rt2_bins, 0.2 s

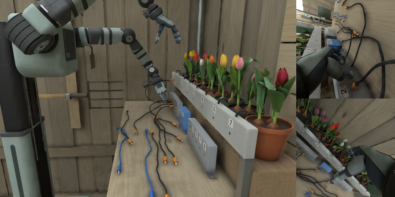R 549 82 1210, 0 0 -100, 100 0 0, 81, tips 13 -10 103, 18 89 104, 3 90 105, -11 90 102. L 567 263 866, 40 1 -91, -3 100 0, 13, tips 14 -21 91, 14 -57 92, 5 -36 63, -9 -34 55. Base. Camera 405 -891 1198, 5 96 -26, 100 -6 -1

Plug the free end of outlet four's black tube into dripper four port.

0 128 128 128 128 128 128 0 128 128 128 128 128 128 128 128 128 128 128 128 110 127 133 126 138 151 216 128 128 128 128 128 128 128 128 128 128 128 128 128 128 128
